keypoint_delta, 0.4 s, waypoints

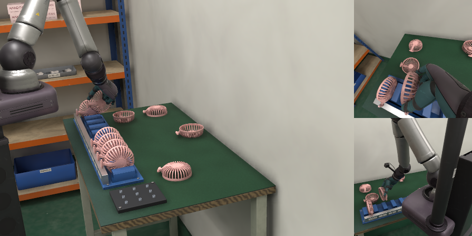R -337 503 1739, -50 75 44, 86 37 36, 60, tips 15 -3 124, 15 97 126, 6 45 62, -10 43 56, -22 41 51. Base. Camera 1408, -2 32 95, 100 5 0

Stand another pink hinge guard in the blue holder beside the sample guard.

R457526506516487539492476523t500513501i500489502m500500500r500500500l501500500 B500500500
